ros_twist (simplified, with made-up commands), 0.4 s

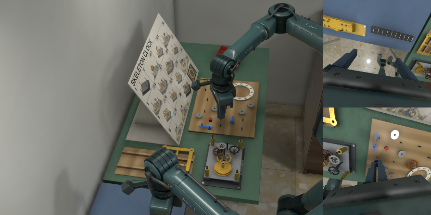R 441 -197 71, -1 -1 -100, 42 -91 0, 7. L 515 307 173, 0 0 -100, 0 -100 0, 110. Base. Camera 323 913 1139, 21 -70 -68, -97 -22 -7

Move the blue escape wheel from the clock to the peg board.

right_twist: {linear: {x: 0.001, y: 0.000, z: -0.021}, angular: {x: 0.00, y: 0.00, z: 0.00}}
right_gripper: {position: 0.000}
left_twist: {linear: {x: 0.000, y: 0.000, z: 0.000}, angular: {x: 0.00, y: 0.00, z: 0.00}}
left_gripper: {position: 0.110}
cmd_vel: {linear: {x: 0.000, y: 0.000}, angular: {z: 0.000}}
